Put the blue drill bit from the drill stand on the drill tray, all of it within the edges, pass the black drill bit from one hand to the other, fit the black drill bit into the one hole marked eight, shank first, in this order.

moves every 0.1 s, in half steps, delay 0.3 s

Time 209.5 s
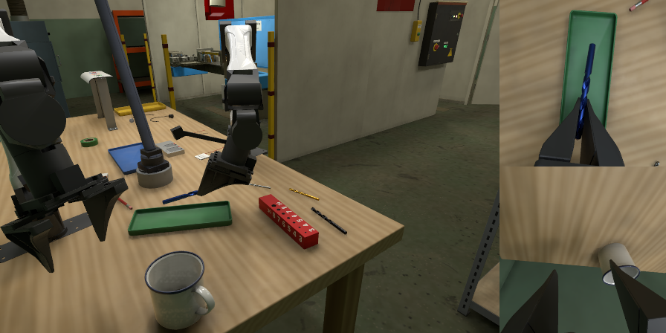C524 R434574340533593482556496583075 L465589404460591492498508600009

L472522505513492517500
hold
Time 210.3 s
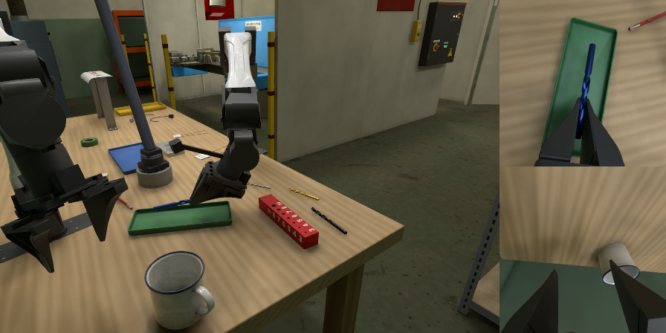C524 R434574340533593482556496583075 L462592405453588496492500600009

L478550502502502508500
L480548507504502509500
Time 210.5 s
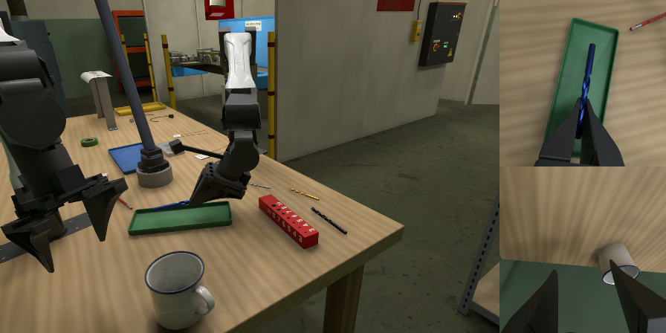C524 R434574340533593482556496583075 L461593404453588495491501600009

L483538506
L484528505504500509500
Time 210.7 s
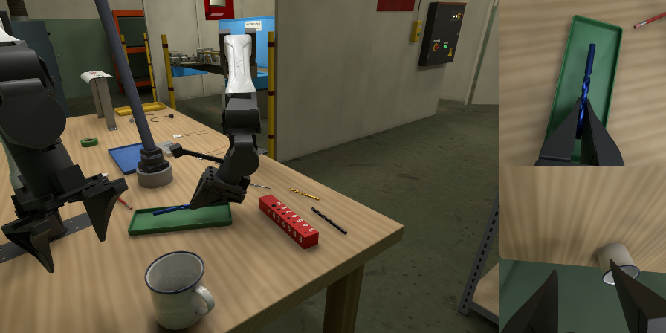C524 R434574340533593482556496583075 L461597404453588495492501600009

hold
hold
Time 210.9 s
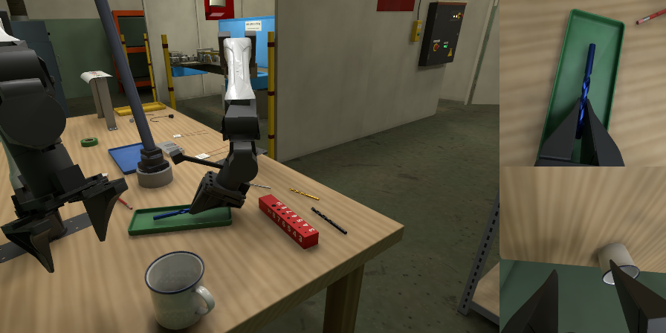C524 R434574340533593482556496583075 L461599404453588496492500600009

L488514505504500505500
hold
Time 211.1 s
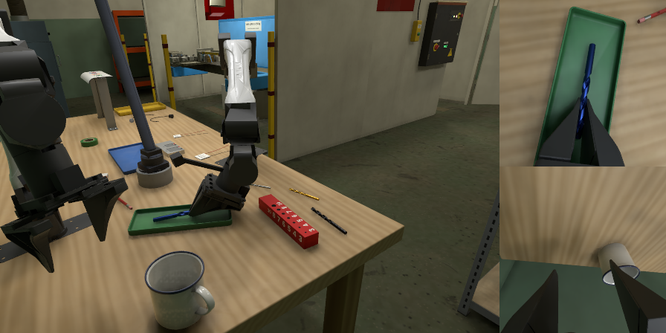C524 R434574340533593482556496583075 L460600404452587496492501600009

hold
L489514507504500505516
hold
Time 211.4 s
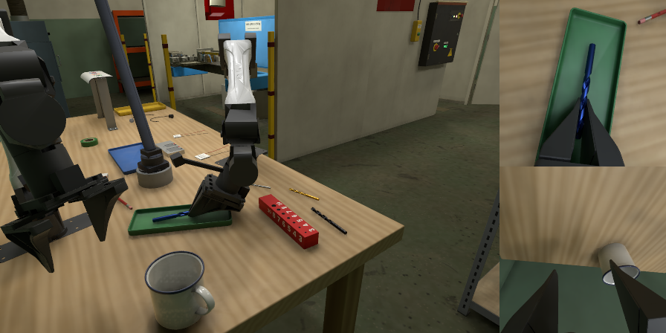C524 R434574340533593482556496583075 L460600404451587495492501600009

hold
hold
R502500501500498500467 L492508507
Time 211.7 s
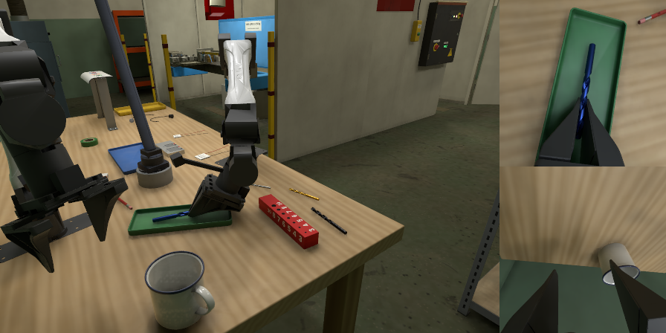C524 R434574340533593482556496583075 L460600404451587495492501600023

R512498502496492495500 L498482508502502504500
R526494508492486491500 L507452508502504501500
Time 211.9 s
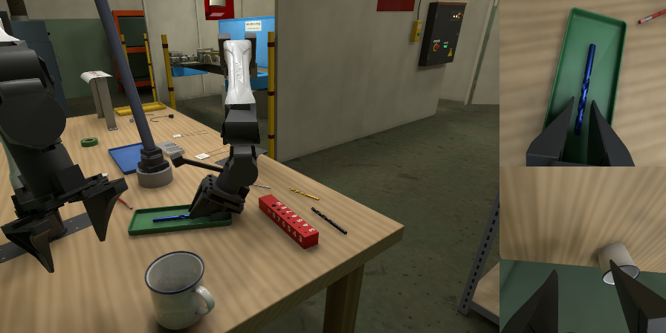C524 R434574340533593482556496583075 L460600404451587495492501600025

R541490516487476486500 L514432508499506497500
R555486529483468481500 L521412503492510493500
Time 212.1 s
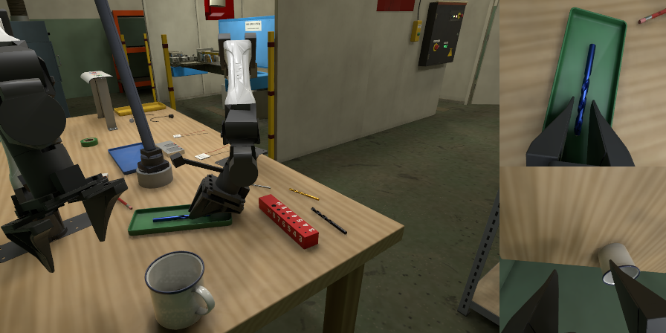C524 R434574340533593482556496583053 L460600404451587495492501600025

R565482544481460478500 L532398493479516488500
R571476554480456475500 L545398486468520484511
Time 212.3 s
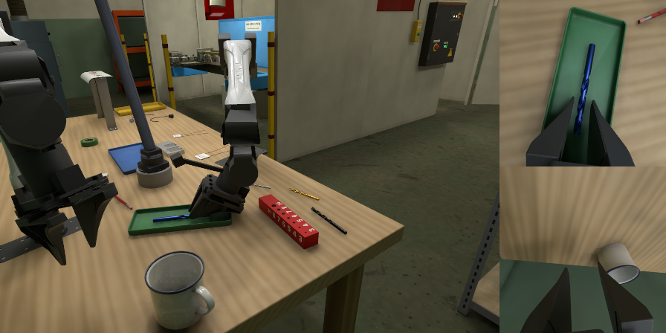C524 R435574340534592482555497583042 L461600405451587497492499600025

R576474561479452472500 L557414480461524480500
R576474564479450472500 L568434474454528476500
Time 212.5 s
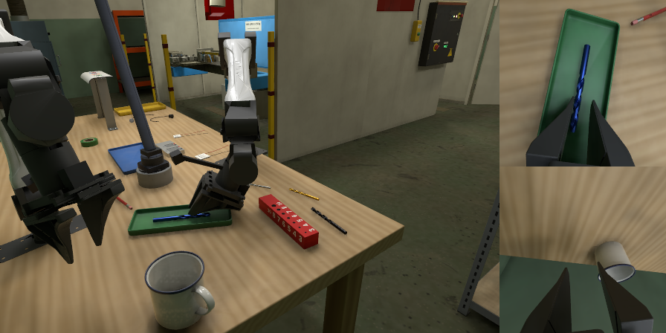C524 R439574342538591481549498587042 L461595405452587498494499600025

R576474568479450472500 L577454474452532471500
R575474570480450470500 L585464475452536466500
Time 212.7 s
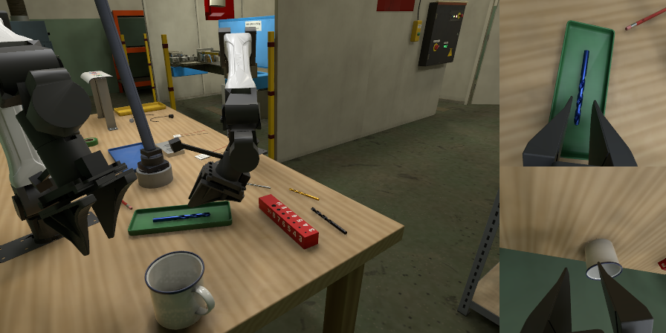C524 R443572346544588481541499591042 L463589404453588493498506600036

R574472572480452470500 L593468474450538463500
R572470575481452469500 L599468471447540459500
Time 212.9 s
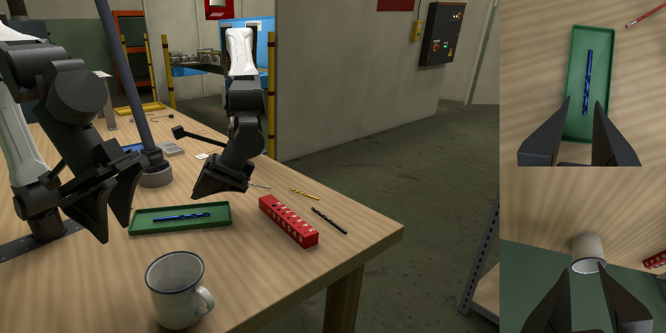C524 R448571351551585483530501595042 L467585402456589488503515599036

R571468577481452469500 L604466467447540456500
R568466580484450468500 L607466466449540453500
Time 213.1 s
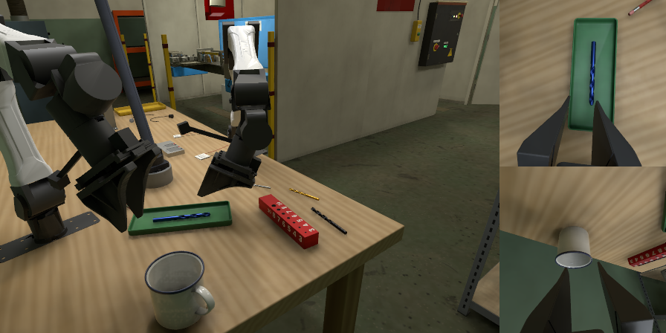C524 R453569356557581486520503598042 L472584402460590484510521597036

R561468583484450468500 L608468464451540452500
R556468584484452471500 L608472467453540448500
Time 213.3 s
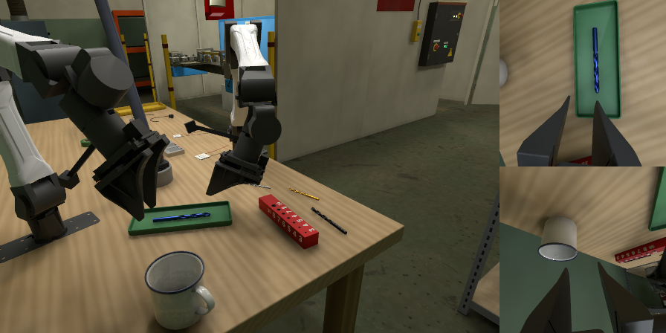C524 R457568362563577489509506599042 L478584401465591479520529594036

R546472581488456473500 L610482477461540448500
R538476575490460476500 L608490488465538448500
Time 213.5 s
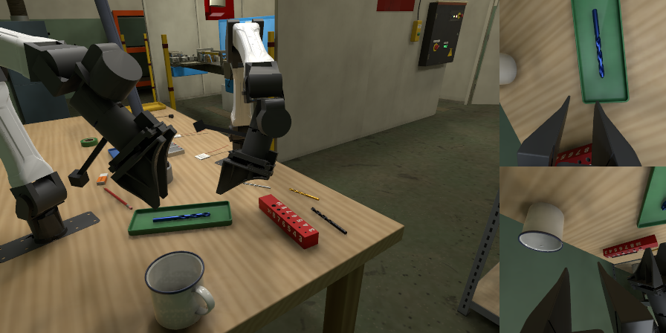C524 R462566368568573494499509600042 L484583400471592474529535589036

R528482560492468482500 L608492488469538446500
R517490547494476485500 L611492487470538444500
